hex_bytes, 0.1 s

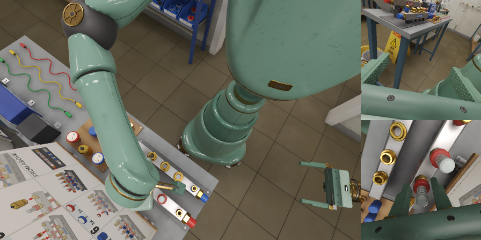R -63 547 24, 0 100 -1, 9 -1 -100, 36. L 451 619 41, -96 21 19, 18 -6 98, 110. Base. Camera 673, 5 92 38, 100 -6 0

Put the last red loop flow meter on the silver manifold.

80280470C800800800AC3800800800800800800000800800800
